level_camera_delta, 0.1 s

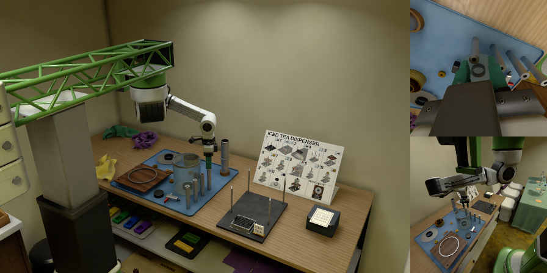R 2 908 1611, 0 100 0, -1 0 -100, 36. Base. Camera 1073, -1 42 91, 100 2 0

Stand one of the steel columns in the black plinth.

R500502505500501500500
